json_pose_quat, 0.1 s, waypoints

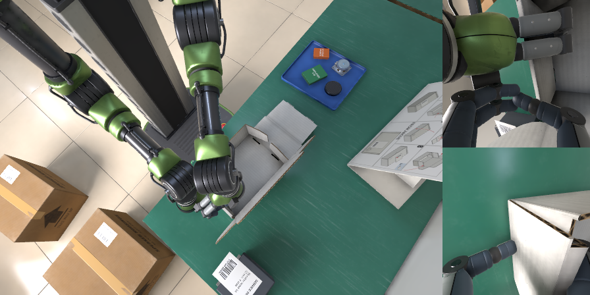R 457 -210 14, 17 41 -90, 2 91 42, 4, tips 0 -7 127, 12 14 129, -12 14 130. L 508 -244 101, -8 -51 -85, 39 77 -50, 0, tips 0 4 129, 12 -4 130, -12 -4 131. Base. Camera 627 -229 846, -29 18 -94, 76 64 -11
{"right": {"position": [0.457, -0.210, 0.014], "rotation": [0.080, 0.027, 0.973, 0.213], "gripper": 0.004, "thumb": [0.000, -0.007, 0.127], "index": [0.012, 0.014, 0.129], "middle": [-0.012, 0.014, 0.130]}, "left": {"position": [0.508, -0.244, 0.101], "rotation": [0.014, 0.202, 0.941, -0.270], "gripper": 0.000, "thumb": [0.000, 0.004, 0.129], "index": [0.012, -0.004, 0.130], "middle": [-0.012, -0.004, 0.131]}, "base": [0.000, 0.000, 0.000]}

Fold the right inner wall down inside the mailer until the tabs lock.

{"right": {"position": [0.458, -0.209, 0.014], "rotation": [0.081, 0.027, 0.973, 0.214], "gripper": 0.000, "thumb": [0.000, 0.011, 0.114], "index": [0.012, 0.002, 0.123], "middle": [-0.012, -0.003, 0.120]}, "left": {"position": [0.510, -0.245, 0.098], "rotation": [0.015, 0.200, 0.941, -0.273], "thumb": [0.000, 0.003, 0.128], "middle": [-0.012, -0.004, 0.130]}, "base": [-0.001, 0.000, 0.000]}
